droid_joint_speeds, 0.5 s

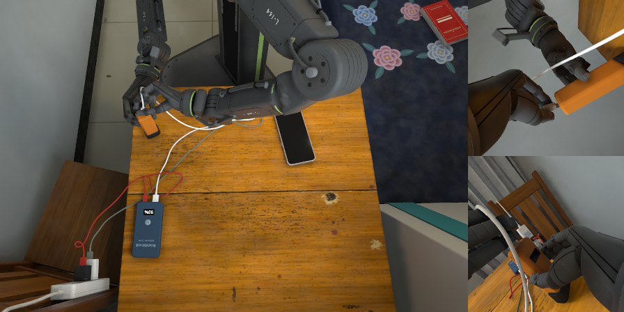R joints 9 -1 -68 92 -51 -27 141, 356 256 731, 12 97 -20, 99 -11 3, 31, tips 14 15 105, 20 59 106, 5 58 106, -8 34 52, -18 34 47. L joints 32 98 -91 132 60 37 -89, 354 264 797, 97 -12 -23, 11 99 -6, 0, tips 7 -30 105, 16 -40 104, 4 -44 103, -8 -34 54, -18 -33 49. Torso joints 593. Base. Camera 364 714 1551, -17 -29 -94, -85 53 0

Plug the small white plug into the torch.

[0.00, 0.00, 0.00, 0.00, 0.00, 0.00, 0.00, 0.80, 0.000, 0.000, 0.000, 0.000, 0.000, 0.000, 0.000, 0.000, 0.000, 0.000, 0.001, 0.002, 0.000, 0.000, 0.002, -0.01, 0.05, 0.14, 0.02, -0.14, -0.18, 0.42, 1.00, 0.023, -0.004, -0.001, 0.001, -0.023, 0.004, -0.003, 0.012, -0.006, 0.000, 0.000, 0.000, 0.000, 0.000, 0.000, 0.000, 0.000, 0.000, 0.000]
